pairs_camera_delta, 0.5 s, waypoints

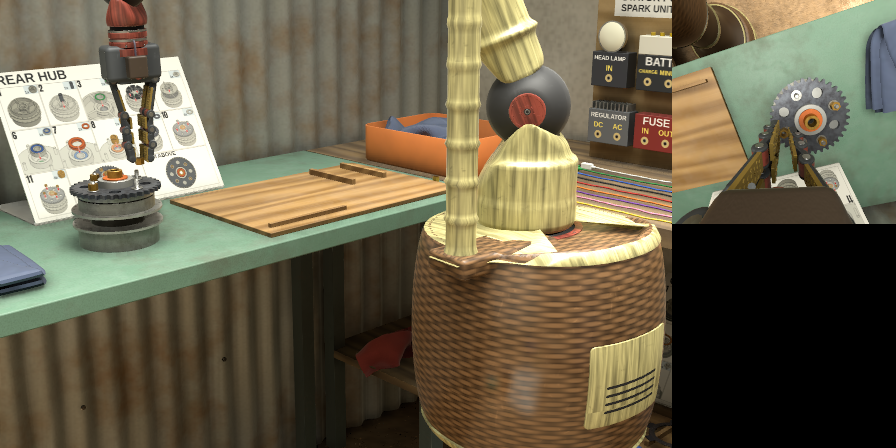R -339 -127 1607, 3 96 28, -88 16 -44, 13. Base. Camera 1306, -1 -96 -27

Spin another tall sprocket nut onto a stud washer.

position x=-6 y=+2 z=-3 rotation rx=-0.4 ry=-0.5 rz=+0.6 grip=-4 | base forward=+0 left=+0 turn_left=+0.0
